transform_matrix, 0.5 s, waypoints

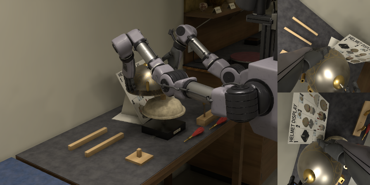R 736 -9 1108, 24 88 -40, 22 -46 -86, 43, tips 69 88 86, 30 140 101, 5 153 103, -20 142 100, -44 119 89. L 742 88 1110, 6 -92 -38, -31 -38 87, 43, tips 69 -88 86, 30 -140 101, 5 -152 104, -20 -142 101, -44 -119 89. Base. Camera -738 1214 1674, 75 -57 -34, -61 -79 -3
right matrix: 0.944 0.222 0.244 0.736 -0.121 -0.455 0.882 -0.009 0.307 -0.862 -0.403 1.108; gripper: 0.043; thumb: 0.069 0.088 0.086; index: 0.030 0.140 0.101; middle: 0.005 0.153 0.103; ring: -0.020 0.142 0.100; little: -0.044 0.119 0.089
left matrix: 0.949 -0.308 0.063 0.742 -0.063 -0.382 -0.922 0.088 0.308 0.871 -0.382 1.110; gripper: 0.043; thumb: 0.069 -0.088 0.086; index: 0.030 -0.140 0.101; middle: 0.005 -0.152 0.104; ring: -0.020 -0.142 0.101; little: -0.044 -0.119 0.089
base: 0.000 0.000 0.000

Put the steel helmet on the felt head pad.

right matrix: 0.941 0.246 0.231 0.736 -0.134 -0.356 0.925 0.014 0.310 -0.901 -0.302 1.113; gripper: 0.029; thumb: 0.069 0.087 0.087; middle: 0.005 0.120 0.127; ring: -0.017 0.114 0.121; little: -0.043 0.120 0.089
left matrix: 0.948 -0.315 0.036 0.739 -0.056 -0.277 -0.959 0.063 0.312 0.908 -0.281 1.114; gripper: 0.029; thumb: 0.069 -0.087 0.087; index: 0.030 -0.142 0.097; middle: 0.005 -0.120 0.127; ring: -0.017 -0.115 0.120; little: -0.043 -0.120 0.088
base: -0.009 -0.008 -0.023
